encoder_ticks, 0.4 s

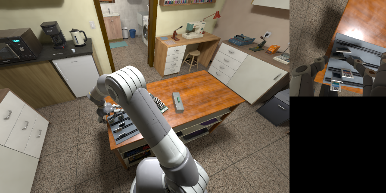R joints -41 42 4 93 -22 53 87, 500 398 82, 4 -5 -100, 62 -78 6, 57, tips 0 -41 176, 30 125 156, 0 39 178, -30 125 156. Torso joints 763. Camera 20 151 832, 68 -5 -73, -7 -100 0
1580,2528,2088,3106,1798,2651,3034,57,0,-41,176,30,125,156,0,39,178,-30,125,156,763

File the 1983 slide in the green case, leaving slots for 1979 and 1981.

1580,2549,2087,3109,1802,2623,3040,57,0,-41,176,30,126,156,0,39,178,-30,126,156,763
